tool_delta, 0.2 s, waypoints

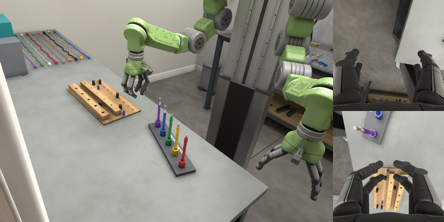R -90 496 899, 0 100 1, -68 0 -73, 22, tips 18 -19 147, 18 19 147, -18 19 147, -18 -19 147. L 379 492 469, 0 100 0, -76 0 65, 126, tips 18 74 147, 18 -74 147, -18 -74 147, -18 74 147. Base. Camera 670, 4 54 84, 100 -8 0

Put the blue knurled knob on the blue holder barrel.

R447498510499494492500t500500500i500500500m500500500r500501500 L500500500 B500500500
